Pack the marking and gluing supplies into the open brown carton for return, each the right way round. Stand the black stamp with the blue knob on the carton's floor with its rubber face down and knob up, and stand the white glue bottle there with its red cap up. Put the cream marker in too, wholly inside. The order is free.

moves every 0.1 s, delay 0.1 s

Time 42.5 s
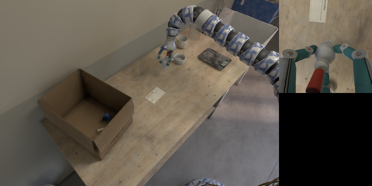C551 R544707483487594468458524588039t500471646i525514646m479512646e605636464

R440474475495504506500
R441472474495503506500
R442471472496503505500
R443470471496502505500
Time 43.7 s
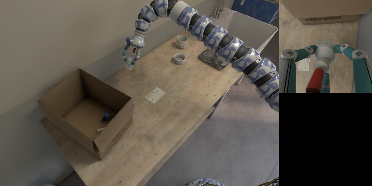C551 R489678452469584455457530585039t500471646i525514646m479512646e568618451

R471466445499501506500
R474468442499502506500
R477471440500503506500e501492472
R478475438500503505500e499501472
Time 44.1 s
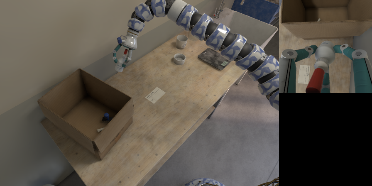C551 R477665432462581455456527586039t500471646i525514646m479512646e566611439

R480483438500503504500e496508472
R480491438499503503500e492518473
R481500441499504501500e489520472
R481506442499504500500e485524471
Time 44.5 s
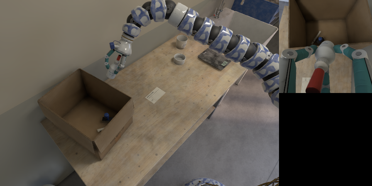C551 R470660412457579457458525587039t500471646i525514646m479512646e564614429

R481514443499504499500
R480521445499503497500
R479528447499503495500
R479535451500503493500
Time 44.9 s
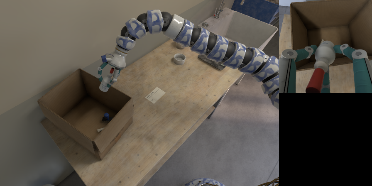C551 R463665393457580458462527589039t500471646i525514646m479512646e557618418

R479542455501503492500
R480548459502502490500
R482553464503502488500
R485552471504502488500
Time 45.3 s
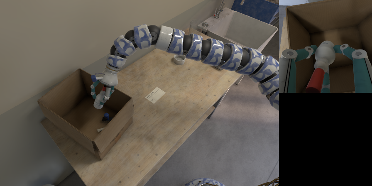C551 R456680379465584459468530590039t500471646i525514646m479512646e545619405

R488551476505502488500e462547474
R491547480506502488500e466556476
R493551483507503487500
R494560483509504485500
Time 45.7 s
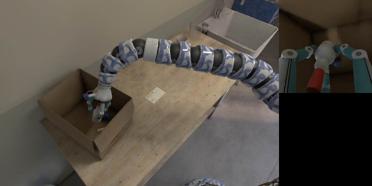C551 R453692372474589462471530591039t500471646i525514646m479512646e538623399

R497566483510504484500
R500558483510503486500e467529459
R503549488509502489500
R503543493508502492500
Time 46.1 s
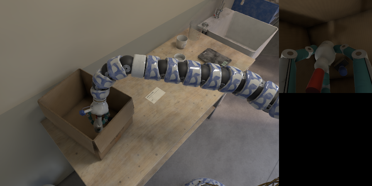C551 R451712367488595471479526594039t500471646i525514646m479512646e526634387

R502536497506501495500
R502530498
R501524499502500499500i483492493m515492494
R501517500
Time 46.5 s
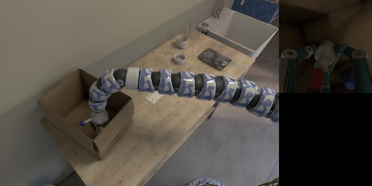C551 R452726365495597478483521596039t500471646i525514646m479512646e520644379

R501510500
hold
R501500499
hold
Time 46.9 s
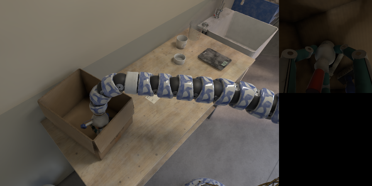C551 R452730365495598479483520596039t500471646i524515646m478513646e520646378

hold
Rt500506498i491495497m509495497
Rt500501500i499499500m501500500
Rt500498500i502501500m498501500
Rt500496500i503502500m497502500
Rt500491500i508505500m489507500
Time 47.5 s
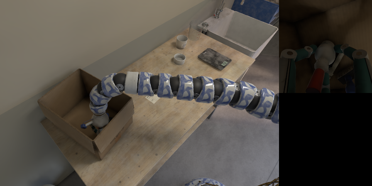C551 R452730365495598479483520596044t500469646i527516646m476514647e520646378

Rt500487500i512507500m485509500
Rt500492500i508505500m489506500
Ri504502500
hold
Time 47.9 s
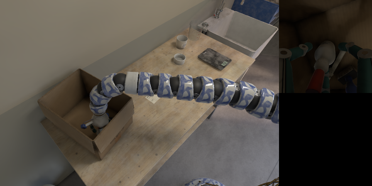C551 R452730365495598479483520596068t500458646i536521646m463521647e520646378

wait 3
R501498499
hold
R501492500
R501480500
R501463500500500499500
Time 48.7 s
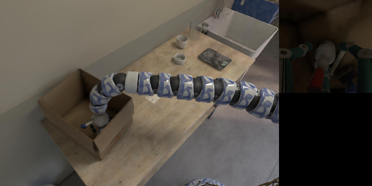C551 R452729365495598479483520596068t500458646i536521646m463521647e520645378

R501447499
R501437499499499499500
R500432499498499500500
R498429501496498501500
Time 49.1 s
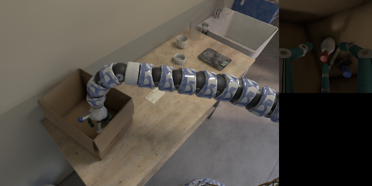C551 R452712365495597478482521596068t500458646i536521646m463521647e521634379

R498431502495498502500
R497433504494497505500
R498436505493498508500e510487521
R500439506493498510500
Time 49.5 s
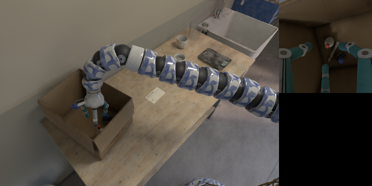C551 R450686367491596472479526594068t500458646i536521646m463521647e523621383

R503444505494500511500
R505450504496501510500e517491522
R506459502498502508500e520482520
R505470501e517471515
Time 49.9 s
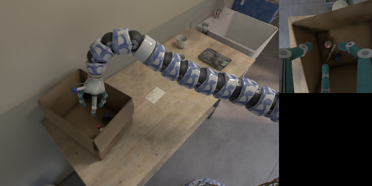C551 R451668368480592468476527593068t500458646i536521646m463521647e529621390

R504483500499501503500e511481510
hold
hold
R500499499
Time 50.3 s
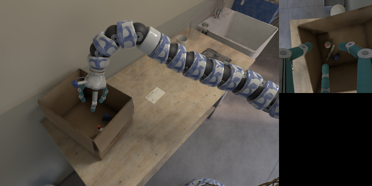C551 R451664368477592467476527593068t500458646i536521646m463521647e531616392

hold
hold
R501500499
hold
hold
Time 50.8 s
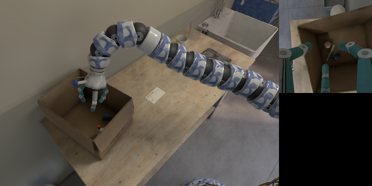C551 R451664368477591467476528593068t500458646i536521646m463521647e532616393

R500499499
hold
hold
hold
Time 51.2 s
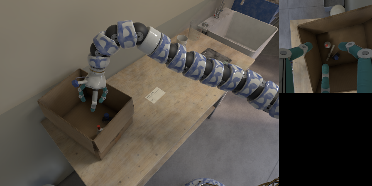C551 R451664369477591467476528593068t500458646i536521646m463521647e531616393

hold
hold
hold
hold
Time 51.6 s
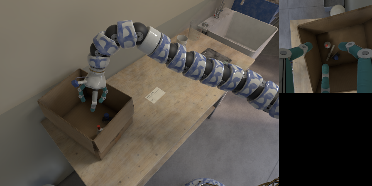C551 R451664368477591467476528593068t500458646i536521646m463521647e531616393

hold
hold
hold
hold
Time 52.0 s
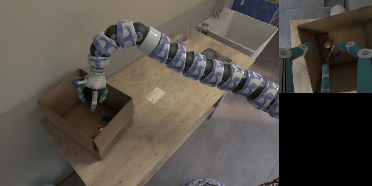C551 R451664368477591467476528593068t500458646i536521646m463521647e531616393

done
